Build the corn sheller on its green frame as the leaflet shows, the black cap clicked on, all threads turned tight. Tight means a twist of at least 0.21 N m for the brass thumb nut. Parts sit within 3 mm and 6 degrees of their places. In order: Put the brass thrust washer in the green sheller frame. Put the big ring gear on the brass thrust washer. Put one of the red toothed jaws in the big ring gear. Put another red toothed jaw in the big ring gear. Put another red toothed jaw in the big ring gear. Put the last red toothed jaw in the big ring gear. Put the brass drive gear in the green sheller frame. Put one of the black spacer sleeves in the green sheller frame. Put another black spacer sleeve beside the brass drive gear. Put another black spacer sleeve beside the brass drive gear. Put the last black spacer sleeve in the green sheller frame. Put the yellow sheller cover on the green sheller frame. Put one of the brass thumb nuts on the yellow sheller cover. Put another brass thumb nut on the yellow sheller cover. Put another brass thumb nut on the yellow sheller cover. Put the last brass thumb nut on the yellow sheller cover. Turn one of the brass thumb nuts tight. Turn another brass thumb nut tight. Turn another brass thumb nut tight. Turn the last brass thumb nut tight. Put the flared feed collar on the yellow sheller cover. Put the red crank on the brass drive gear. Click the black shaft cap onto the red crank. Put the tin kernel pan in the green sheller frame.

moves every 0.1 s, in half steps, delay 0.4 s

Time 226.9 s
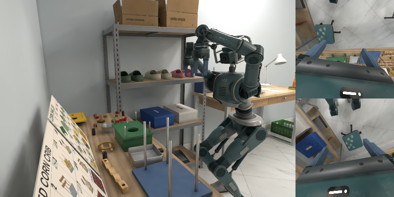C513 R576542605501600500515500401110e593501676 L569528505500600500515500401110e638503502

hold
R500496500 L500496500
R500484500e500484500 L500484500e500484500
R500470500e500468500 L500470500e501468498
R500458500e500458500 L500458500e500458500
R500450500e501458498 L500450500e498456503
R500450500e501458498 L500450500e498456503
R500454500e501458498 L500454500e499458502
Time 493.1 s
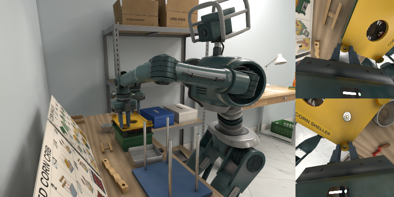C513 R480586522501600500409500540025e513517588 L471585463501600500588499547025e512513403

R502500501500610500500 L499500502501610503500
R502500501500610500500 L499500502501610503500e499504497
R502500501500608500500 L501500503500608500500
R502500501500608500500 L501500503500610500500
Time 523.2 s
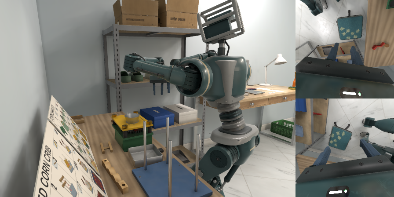C513 R549571594501600500582500443094e621505614 L514568564500600500400500492038e479511497

L434530501500464500500
L433530500499464502500e495506488
L433530500499464502500
L434530501500464500500
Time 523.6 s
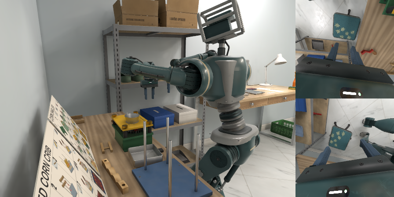C513 R549571594501600500582500443094e621505614 L499575564500600500406500465038e476515492

L434532501502464501500
L434532501502464501500
L433530500500464500500
L433530500500464500500
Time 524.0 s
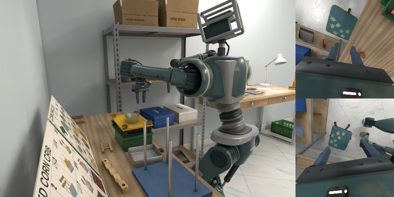C513 R549571594501600500582500443094e621505614 L484582564500600499420499440038e475518490

L434530501500464500500
L434532501500464500500
L433532502502464501500
L434532501501464503500
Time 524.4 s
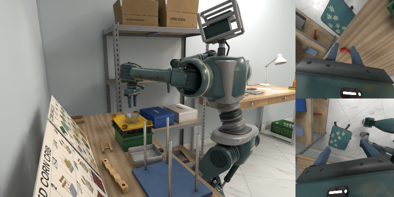C513 R549571594501600500582500443094e621505614 L470589564500600499439500421038e474522490

L433530500499464502500
L439528501500466500500
L455520501502476501500
L471512501501486503500
